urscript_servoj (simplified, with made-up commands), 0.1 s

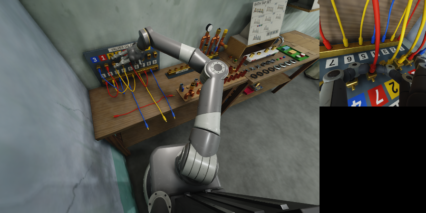R joints 30 73 94 81 -89 68 -75, 758 286 177, 33 53 -78, -38 83 40, 13, tips 0 -20 157, 30 113 166, 0 16 160, -30 116 165. Torso joints 635. Base. Camera 11 148 692, 56 -6 -83, -11 -99 0
servoj([0.5150, 1.2731, 1.6425, 1.4089, -1.5448, 1.1924, -1.3088])
rq_move(234)
set_thumb([0.000, -0.020, 0.157])
set_index([0.030, 0.113, 0.166])
set_middle([0.000, 0.016, 0.160])
set_ring([-0.030, 0.116, 0.165])
set_torso([0.635])
set_base([0.000, 0.000, 0.0000])

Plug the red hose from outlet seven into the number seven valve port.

servoj([0.4753, 1.2344, 1.6117, 1.3449, -1.5094, 1.2913, -1.2974])
rq_move(223)
set_thumb([0.000, -0.021, 0.158])
set_index([0.030, 0.125, 0.157])
set_middle([0.000, 0.020, 0.160])
set_ring([-0.030, 0.125, 0.157])
set_base([0.000, 0.000, -0.0001])
